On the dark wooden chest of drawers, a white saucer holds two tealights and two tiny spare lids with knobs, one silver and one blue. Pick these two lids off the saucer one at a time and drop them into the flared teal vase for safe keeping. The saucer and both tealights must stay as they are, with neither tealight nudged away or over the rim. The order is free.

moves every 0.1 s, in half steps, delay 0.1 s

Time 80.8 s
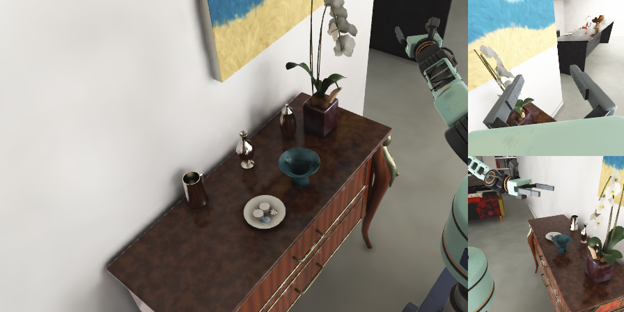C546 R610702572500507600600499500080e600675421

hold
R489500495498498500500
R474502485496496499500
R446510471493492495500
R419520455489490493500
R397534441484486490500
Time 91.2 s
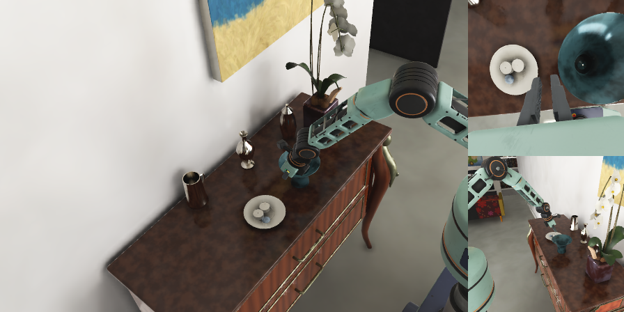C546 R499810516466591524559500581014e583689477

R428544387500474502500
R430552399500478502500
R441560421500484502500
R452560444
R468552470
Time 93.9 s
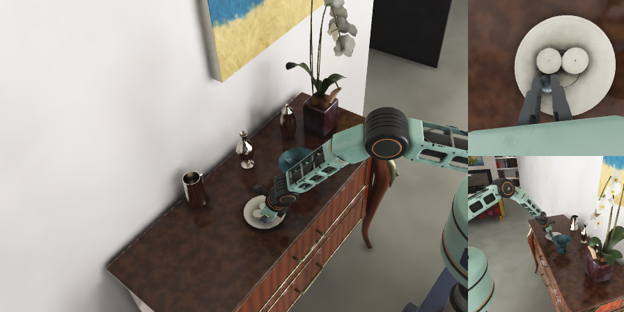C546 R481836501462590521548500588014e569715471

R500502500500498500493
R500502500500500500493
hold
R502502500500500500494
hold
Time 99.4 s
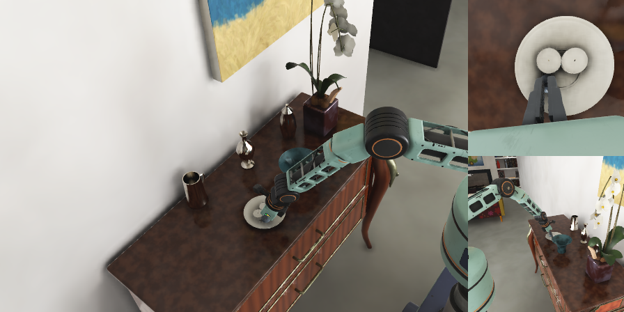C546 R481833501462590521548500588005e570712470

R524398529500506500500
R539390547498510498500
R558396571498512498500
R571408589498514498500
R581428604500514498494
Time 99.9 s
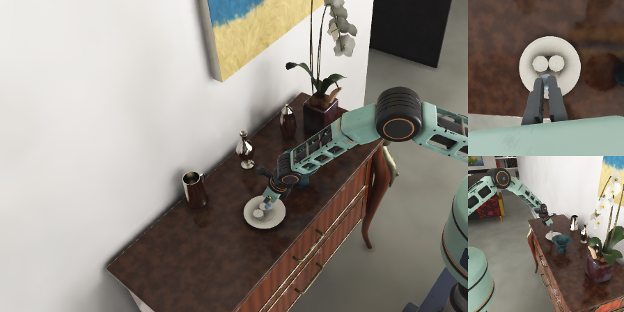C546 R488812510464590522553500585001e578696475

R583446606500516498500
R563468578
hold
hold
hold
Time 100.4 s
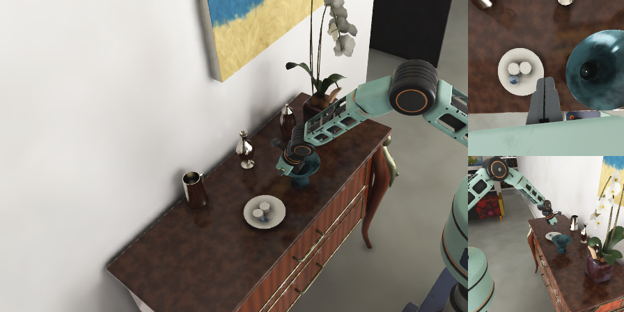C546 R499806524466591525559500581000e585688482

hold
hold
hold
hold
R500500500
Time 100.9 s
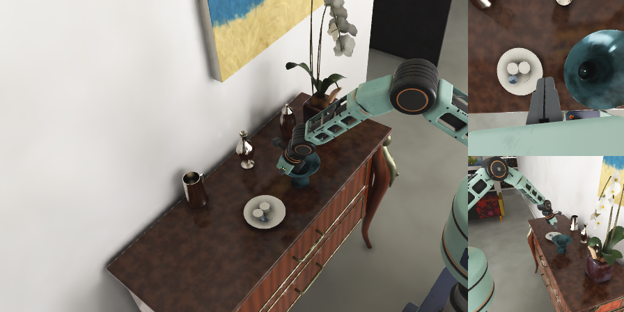C546 R499806524466591525558500581000e585688482

hold
hold
hold
R490512483490496499516
R480526470478492499500
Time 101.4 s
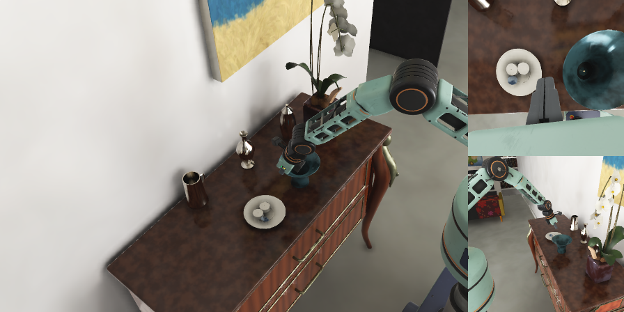C546 R499806524466591524559500581000e585689483

R472538459465488499500e516544605
R468540456458486500500e524562632
R470538458454484500500e532580645
R470534458452484501500e534598643
R472532459452484501500e533614635
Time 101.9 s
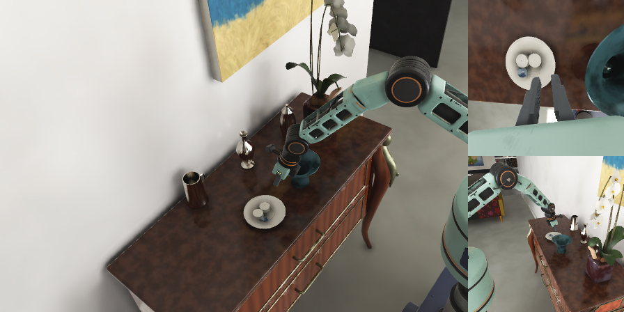C546 R493814515467594496551521583016e588701505

R472530459450484501500e528630619
R474530461450484503500e522644604
R474534461450486503500e515652581
R472540459456488502500e505650554
R472546459464490501500
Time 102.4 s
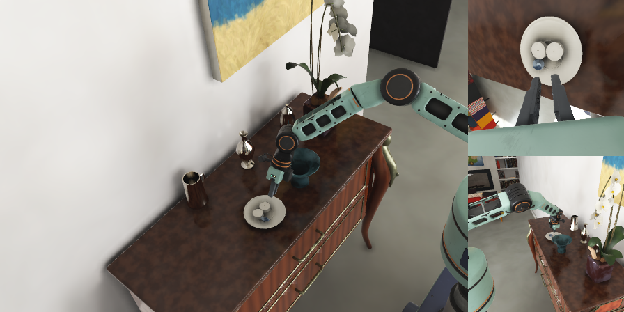C546 R489820507469589466543545578016e592727524

R477544465476492499500
R484536474
R492522483
hold
R500504498
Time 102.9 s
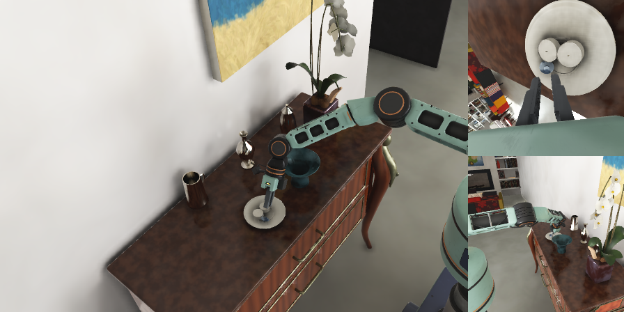C546 R485827502471583453540555573016e589741524

hold
hold
hold
hold
hold
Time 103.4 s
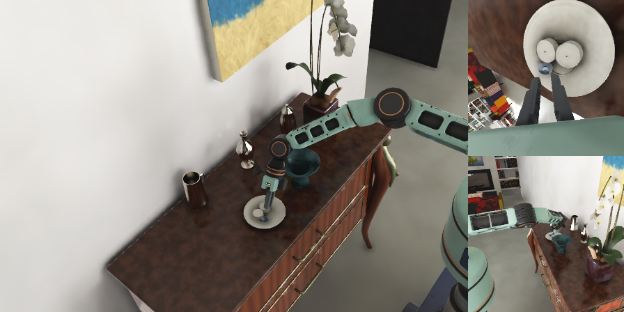C546 R485828502471583453541555573016e589741524

R499498496
hold
hold
hold
hold
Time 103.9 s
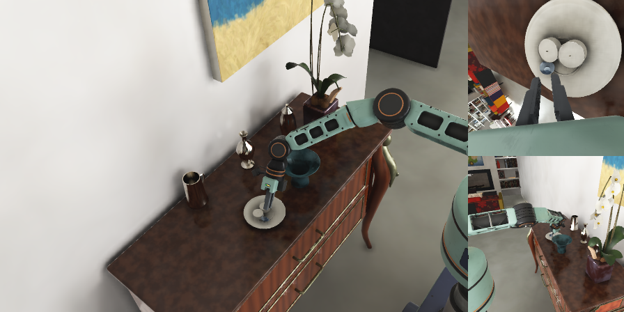C546 R485828501471583453540555573016e589741524

hold
R501498506
R501498510
hold
R501500504
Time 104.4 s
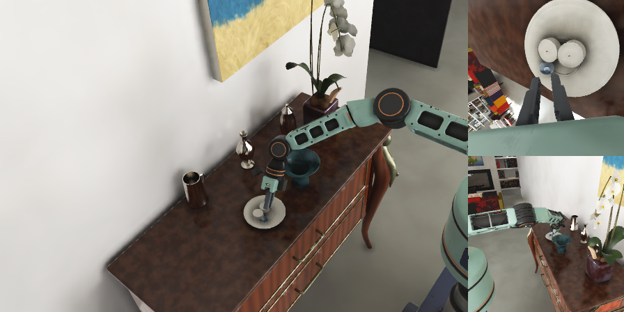C546 R485828502471583453540555573016e589741524

hold
hold
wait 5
R499508492
R496518484
R493526479
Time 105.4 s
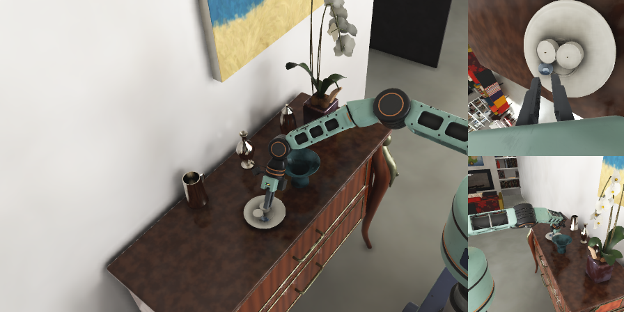C546 R484829501471583453540555573016e589741523

R491530477
R491528481
R492526483
R492522487
R492518489
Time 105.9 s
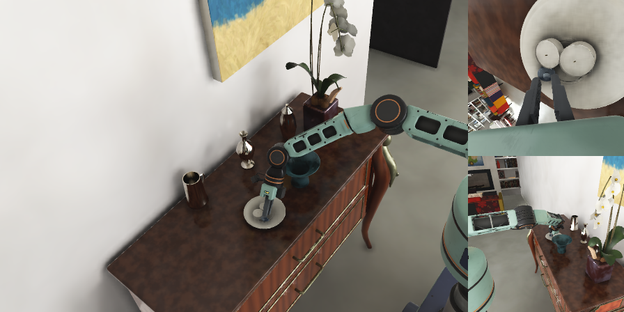C546 R483835497471583453540555573016e586745521

R495512493
R497508494
hold
hold
hold
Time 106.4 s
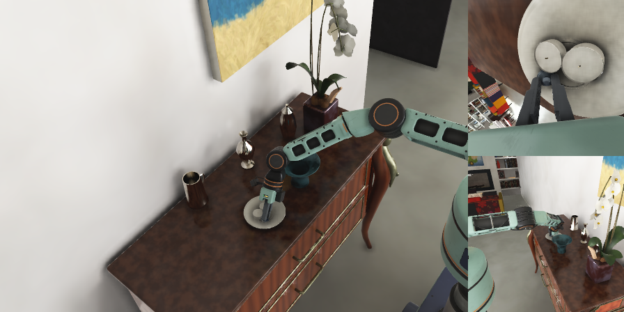C546 R482836496471583453540555573016e585747520

R500500500500500500492
R500500500500500500492
R500500500500500500492
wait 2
R500500500500500500495
R500500500500500500495
R500500500500500500495
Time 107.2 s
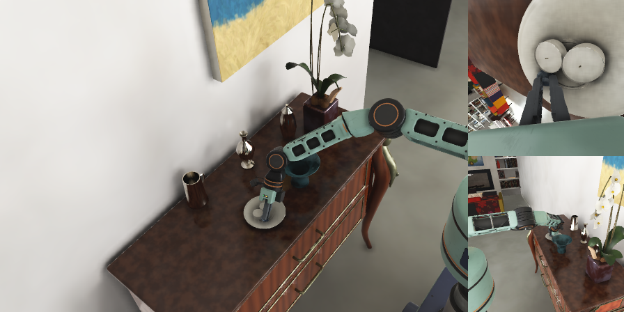C546 R482836496471583453540556573010e585747520

hold
hold
hold
hold
R499500496
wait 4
R502488498
R502472498
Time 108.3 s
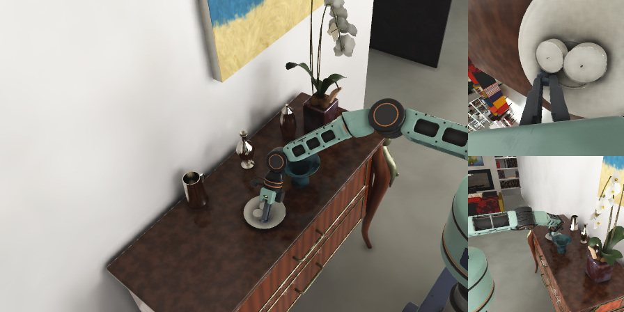C546 R482836496471583453540555573010e585747520

R504444501
R509422507504502501500
R520406526514506500500
R532398544524512499500
R545402564534516497500
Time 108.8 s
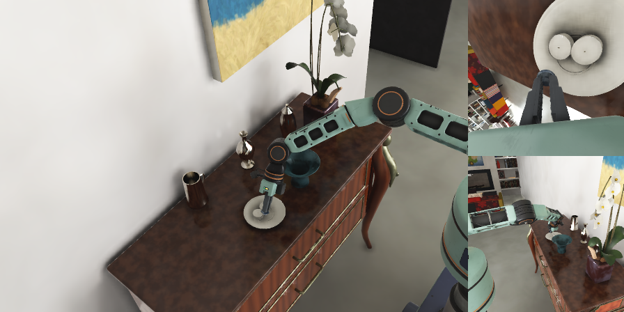C546 R484822499469586458542551575010e589732522

R558414581540518497500
R565432590542520498500
R570446595544520498500
R572460599544520498500
R572470601544520498500
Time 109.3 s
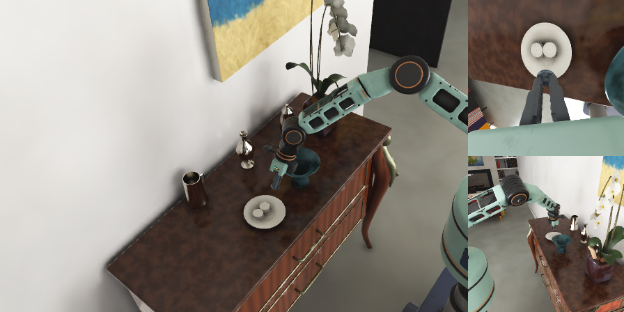C546 R496809516467593488553529580010e597704519

R577484606544520498500
R580494610544520498500
R579512608540518499500
R576528601536516497500
R561546580526512498500
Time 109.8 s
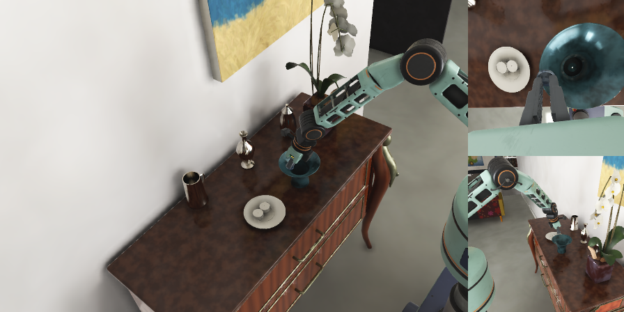C546 R511809537468593519563506577010e599690509

R546556558516508498500
R527554535508504499500
R517546518
R507530507
hold
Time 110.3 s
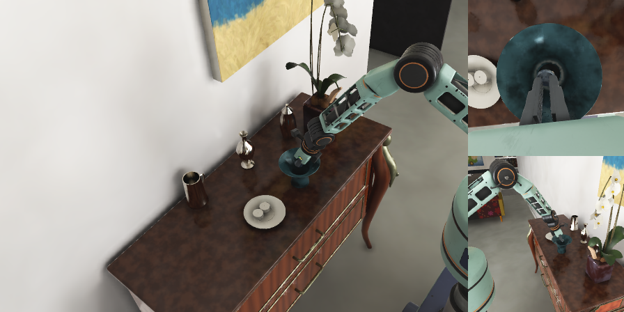C546 R517819544469591526566500575010e595693506

R500506500
hold
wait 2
R502500500500500500510
hold
hold
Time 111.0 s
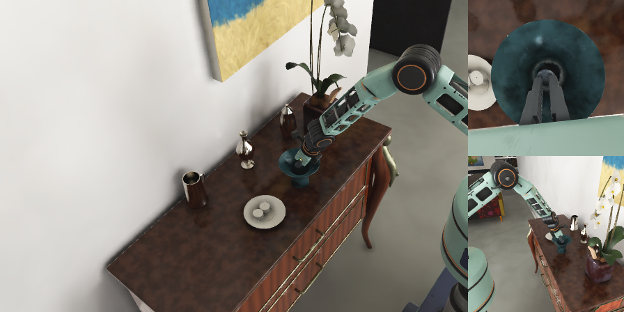C546 R517819544469591526566500576010e594693506

R500498500
hold
hold
R500496500
R502484500
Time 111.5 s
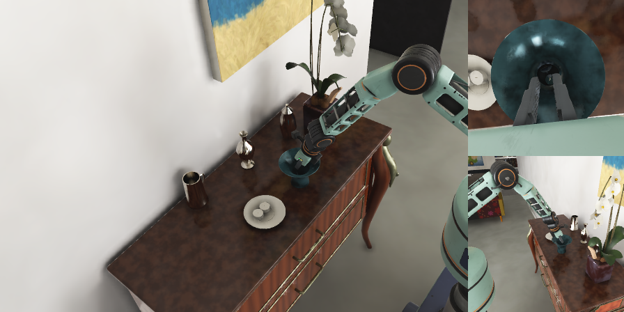C546 R517819544469591526566500576020e594693506

R504466497500500500540
R511438492500500500540
R522416487500500500540
R541402476500500500540
R558398466500500500540
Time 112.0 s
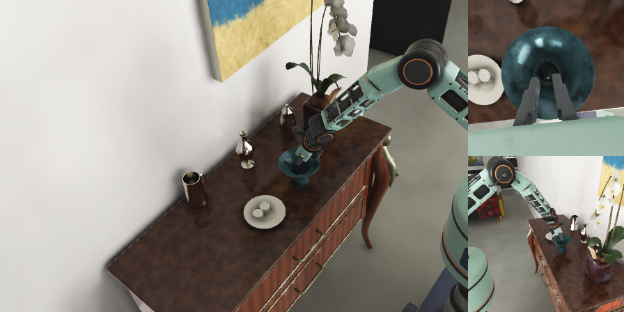C546 R520808543469591526566500575041e600685505

R572406454500500500539
R580420449
R574442453
R562462463
R541480476
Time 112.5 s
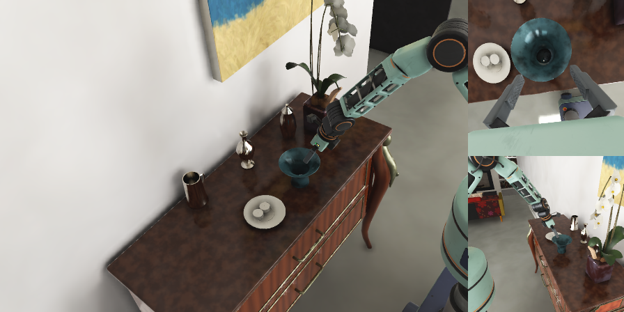C546 R533793534469591527566500575080e613669496

hold
hold
hold
hold
hold
